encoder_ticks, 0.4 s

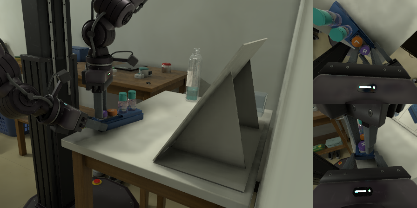R joints 17 45 -101 66 17 37 -151, 239 -136 18, 20 86 -47, 97 -23 0, 57. L joints 45 -12 -113 62 -58 -33 13, 242 -116 49, 0 1 -100, 49 -87 0, 37. Torso joints 931. Base. Camera 691 -599 289, -47 83 -31, 86 51 5
2239,2558,904,2799,2242,2468,328,57,2564,1912,761,2749,1393,1676,2193,37,931,0,0,2048

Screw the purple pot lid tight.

2238,2554,905,2794,2242,2471,328,47,2497,1944,870,2740,1381,1582,2487,37,931,0,0,2048
